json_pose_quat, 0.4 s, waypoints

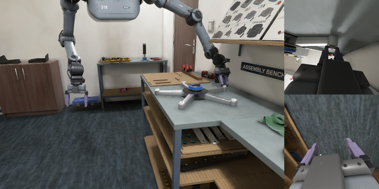R 172 -293 -11, 4 -11 -99, -21 -97 10, 94. L 325 643 48, 69 -28 -67, 37 93 -1, 22. Base. Camera 1268 -228 363, -91 29 -30, 31 95 -3
{"right": {"position": [0.172, -0.293, -0.011], "rotation": [0.054, 0.993, -0.103, 0.024], "gripper": 0.094}, "left": {"position": [0.325, 0.643, 0.048], "rotation": [0.400, 0.172, 0.897, -0.082], "gripper": 0.022}, "base": [0.000, 0.000, 0.000]}

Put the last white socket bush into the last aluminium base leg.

{"right": {"position": [0.172, -0.295, -0.010], "rotation": [0.055, 0.993, -0.103, 0.024]}, "left": {"position": [0.324, 0.639, 0.036], "rotation": [0.398, 0.024, 0.917, -0.014], "gripper": 0.000}}
